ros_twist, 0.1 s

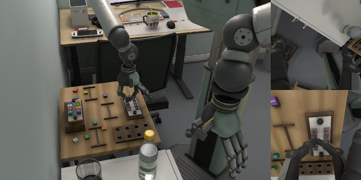R 337 -206 871, 0 -1 -100, -89 46 -1, 0, tips 0 -6 144, 23 95 136, 0 6 147, -23 95 135. L 483 308 1095, 0 0 -100, 0 -100 0, 126, tips 0 76 145, 23 -74 147, 0 -74 147, -23 -74 147. Camera 935 525 1629, -53 -60 -60, -76 65 1

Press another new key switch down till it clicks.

right_twist: {linear: {x: -0.003, y: -0.001, z: -0.049}, angular: {x: 0.00, y: 0.00, z: 0.00}}
right_gripper: {position: 0.000}
right_thumb: {thumb_x: 0.000, thumb_y: 0.000, thumb_z: 0.000}
right_index: {index_x: 0.000, index_y: -0.018, index_z: 0.014}
right_middle: {middle_x: 0.000, middle_y: 0.015, middle_z: 0.005}
right_ring: {ring_x: 0.000, ring_y: -0.026, ring_z: 0.016}
left_twist: {linear: {x: 0.006, y: -0.001, z: -0.002}, angular: {x: 0.00, y: 0.00, z: 0.00}}
left_gripper: {position: 0.126}
left_thumb: {thumb_x: 0.000, thumb_y: 0.000, thumb_z: 0.000}
left_index: {index_x: 0.000, index_y: 0.000, index_z: 0.000}
left_middle: {middle_x: 0.000, middle_y: 0.000, middle_z: 0.000}
left_ring: {ring_x: 0.000, ring_y: 0.000, ring_z: 0.000}
